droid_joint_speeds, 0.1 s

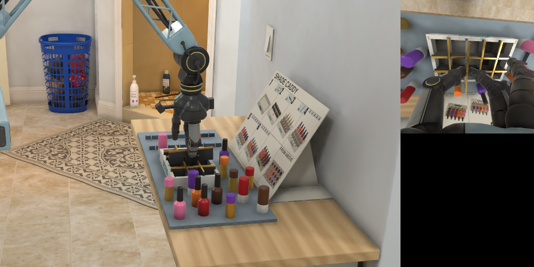R joints 34 35 25 111 -15 34 -83, 672 -123 98, 7 9 -99, 13 99 10, 0, tips 0 -13 175, 30 95 176, 0 9 177, -30 95 176. Torso joints 546. Camera 105 -1649 738, 34 88 -34, 94 -35 4

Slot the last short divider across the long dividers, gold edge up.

[-0.02, 0.05, -0.02, -0.02, -0.02, -0.03, 0.01, 1.00, 0.000, 0.000, 0.000, 0.000, 0.000, 0.000, 0.000, 0.000, 0.000, 0.000, 0.000, 0.000, 0.000]
